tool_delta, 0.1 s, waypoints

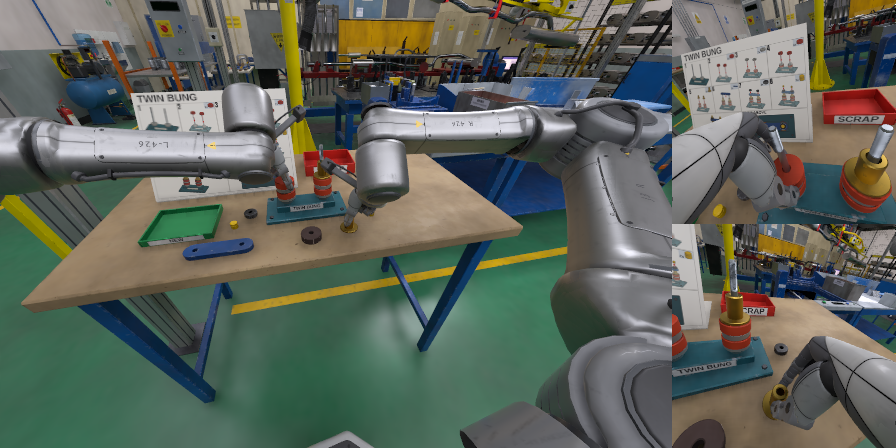R 38 337 449, -33 93 18, 47 0 88, 10, tips 15 30 134, 17 63 135, 7 48 73, -11 44 64. L -137 275 526, 29 93 24, 64 0 -77, 28, tips 13 -19 134, 17 -77 135, 7 -48 67, -11 -47 60. Base. Camera 371, 0 63 78, 100 0 0

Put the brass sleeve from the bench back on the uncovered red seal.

R500500498500499499490t502520494i504480492m500500497r500501497 L500500500500500499502t500502499i499498500m500500500r500500500 B500500500
